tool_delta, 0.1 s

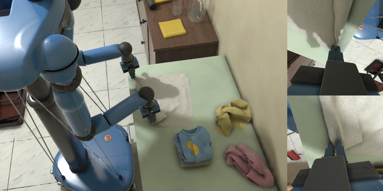R -20 1349 821, 9 100 1, 93 -9 35, 12. L -126 1347 1116, 10 100 2, -93 10 -35, 2. Base. Camera 2172, -4 81 58, 100 5 0

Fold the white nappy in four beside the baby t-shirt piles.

R500497500502500500506 L500500500500500500498 B500500500
